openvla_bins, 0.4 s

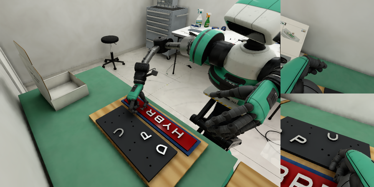R 4 88 749, 31 90 32, -72 44 -54, 30, tips 14 16 107, 17 77 108, 6 44 74, -10 40 66, -21 39 60. L 190 39 383, -74 25 63, 40 -60 70, 96, tips 15 12 123, 21 -106 124, 4 -106 125, -13 -107 122, -28 -104 102. Camera 573, -1 -79 -62

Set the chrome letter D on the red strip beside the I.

141 135 90 128 116 117 78 131 129 128 128 128 128 128 128 128 128 128 128 128 128 128 127 128 129 128 128 128 255 128 128 128 128 128 128 128 128 128 128 128 128 128 128 128
